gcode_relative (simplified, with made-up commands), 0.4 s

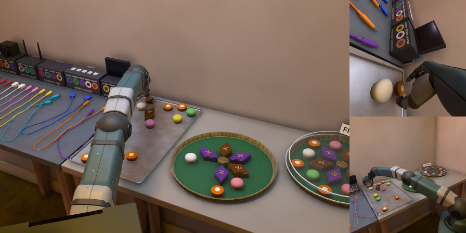R 848 -280 32, 17 -42 -89, 98 14 12, 30, tips 15 16 124, 15 78 125, 7 44 74. Base. Camera -579 -85 849, 82 -17 -54, -22 -97 -3

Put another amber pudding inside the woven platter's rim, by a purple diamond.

G91 G1 X0.3 Y-0.2 Z-5.7 A0.0 B0.0 C0.0 S19.6
M100 (thumb) 0.1 2.2 0.1
M100 (index) 0.1 -3.8 0.1
